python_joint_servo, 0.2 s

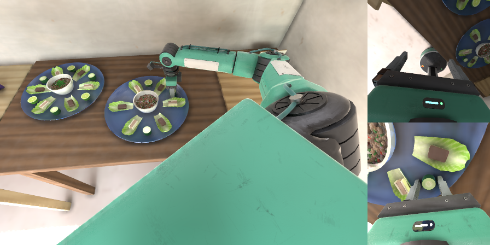R joints 47 54 -59 94 66 -86 -16, 582 -372 21, 0 0 -100, 77 -64 0, 47. L joints 104 40 -89 94 101 -98 55, 609 202 350, 0 0 -100, 0 -100 0, 110. Torso joints 686. Head -40 58. Camera 109 -45 642, 40 -34 -85, -64 -77 0
right.servo_j([0.828, 0.939, -1.032, 1.634, 1.151, -1.498, -0.287])
right.gripper.move(0.047)
left.servo_j([1.812, 0.699, -1.561, 1.648, 1.767, -1.718, 0.965])
left.gripper.move(0.110)
torso.move(0.686)
head.move(-0.700, 1.011)

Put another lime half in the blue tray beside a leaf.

right.servo_j([0.841, 0.946, -1.024, 1.650, 1.162, -1.521, -0.281])
